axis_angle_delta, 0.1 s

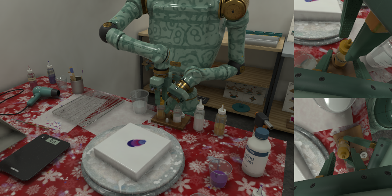R 388 29 116, 0 1 -100, -99 15 0, 40. L 378 34 70, 69 -42 -58, -52 -86 0, 54. Base. Camera 1235 415 623, -78 -42 -47, -47 88 -2

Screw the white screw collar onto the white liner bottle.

right position: -0.4 0.6 1.5; rotation: 0.00 0.00 1.00 14.1
left position: -2.1 1.3 1.9; rotation: 0.39 -0.48 0.78 0.4
